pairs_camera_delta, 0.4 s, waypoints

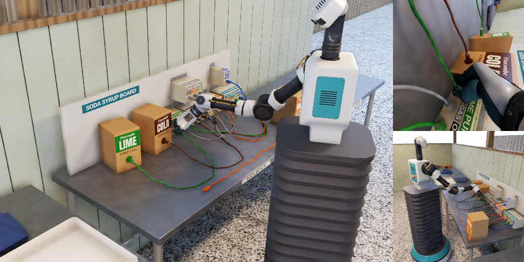R -92 6 2229, -44 46 77, -62 46 -64, 3, tips 15 34 125, 15 60 126, 7 45 62, -10 43 56, -22 42 51. Base. Camera 1053, 1 -90 -44

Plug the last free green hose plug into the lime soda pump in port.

position x=-3 y=-1 z=+2 rotation rx=+0.0 ry=+0.0 rz=+0.0 grip=-3 thumb thumb_x=+0 thumb_y=+15 thumb_z=-5 index index_x=+3 index_y=-17 index_z=-5 middle middle_x=+0 middle_y=+0 middle_z=+0 ring ring_x=+0 ring_y=+0 ring_z=+0 little little_x=+0 little_y=+0 little_z=+0 | base forward=+0 left=+0 turn_left=+0.0
